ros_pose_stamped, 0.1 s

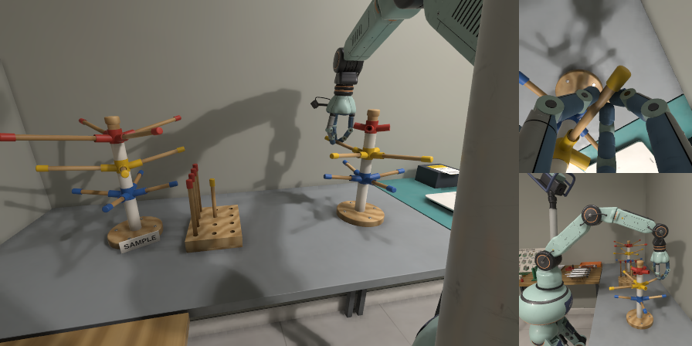R 621 -73 241, 7 2 -100, 42 -91 1, 10, tips 0 -16 148, 9 7 148, -8 7 147. Base. Camera -135 335 401, 93 -16 -33, -18 -98 -2
pose: {position: {x: 0.6205, y: -0.0729, z: 0.2408}, orientation: {x: -0.976, y: -0.216, z: -0.037, w: 0.004}}
gripper: {position: 0.0096}
thumb: {thumb_x: 0.0000, thumb_y: -0.0160, thumb_z: 0.1481}
index: {index_x: 0.0092, index_y: 0.0075, index_z: 0.1480}
middle: {middle_x: -0.0082, middle_y: 0.0067, middle_z: 0.1468}
base: {forward: 0.0000, left: 0.0000, turn_left: 0.000}

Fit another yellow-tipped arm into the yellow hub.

pose: {position: {x: 0.6205, y: -0.0729, z: 0.2406}, orientation: {x: -0.976, y: -0.216, z: -0.036, w: 0.004}}
gripper: {position: 0.0000}
thumb: {thumb_x: 0.0000, thumb_y: -0.0069, thumb_z: 0.1442}
index: {index_x: 0.0088, index_y: 0.0033, index_z: 0.1469}
middle: {middle_x: -0.0071, middle_y: 0.0007, middle_z: 0.1450}
base: {forward: -0.0002, left: 0.0001, turn_left: 0.000}
